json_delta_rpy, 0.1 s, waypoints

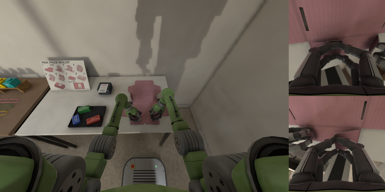R 453 -74 59, -20 33 -92, -4 -94 -33, 0, tips 18 -8 147, 18 5 145, -18 9 145, -18 -5 145. L 455 58 20, -15 -40 -90, 7 -92 40, 0, tips 16 11 141, 18 2 138, -18 -7 141, -18 3 141. Base. Head 0 52. Camera 101 -1 786, 62 0 -79, 0 -100 0

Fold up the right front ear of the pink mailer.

{"right": {"position": {"x": 1.8, "y": 4.9, "z": -14.1}, "rotation": {"roll": 2.1, "pitch": 0.2, "yaw": -0.7}, "thumb": {"thumb_x": 0.0, "thumb_y": 8.5, "thumb_z": -2.8}, "index": {"index_x": 0.0, "index_y": -6.4, "index_z": -2.1}, "middle": {"middle_x": 0.0, "middle_y": -5.0, "middle_z": -2.0}, "ring": {"ring_x": 0.0, "ring_y": 6.1, "ring_z": -2.1}}, "left": {"position": {"x": -6.4, "y": 1.4, "z": -17.3}, "rotation": {"roll": 1.7, "pitch": 2.5, "yaw": 0.6}, "thumb": {"thumb_x": 1.5, "thumb_y": -17.1, "thumb_z": -6.8}, "index": {"index_x": 0.0, "index_y": 13.1, "index_z": -8.7}, "middle": {"middle_x": 0.0, "middle_y": 21.0, "middle_z": -12.9}, "ring": {"ring_x": 0.0, "ring_y": -20.1, "ring_z": -13.7}}, "base": {"forward": 0.4, "left": -0.2, "turn_left": 0.0}}
